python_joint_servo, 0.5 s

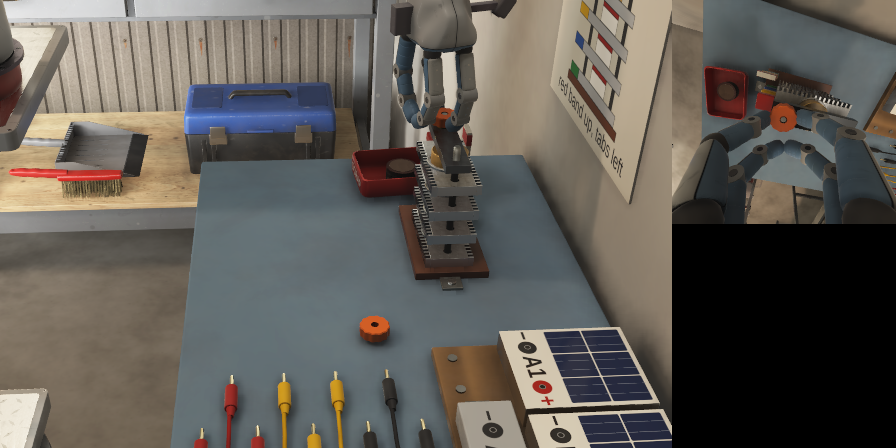R joints 15 39 95 0 46 59, 811 -154 1002, 1 0 -100, 28 -96 0, 24, tips 18 -20 147, 18 20 147, -18 7 142, -18 -7 142. Torso joints 500. Camera 630 -1082 1455, 7 84 -54, 100 -7 1
arm.servo_j([0.261, 0.679, 1.656, 0.000, 0.798, 1.026])
arm.gripper.move(0.024)
arm.move_thumb(0.018, -0.020, 0.147)
arm.move_index(0.018, 0.020, 0.147)
arm.move_middle(-0.018, 0.007, 0.142)
arm.move_ring(-0.018, -0.007, 0.142)
torso.move(0.500)

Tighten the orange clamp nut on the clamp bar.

arm.servo_j([0.227, 0.684, 1.646, -0.004, 0.805, 2.270])
arm.gripper.move(0.009)
arm.move_thumb(0.018, -0.006, 0.141)
arm.move_index(0.018, 0.000, 0.139)
arm.move_middle(-0.018, 0.000, 0.140)
arm.move_ring(-0.018, -0.002, 0.140)
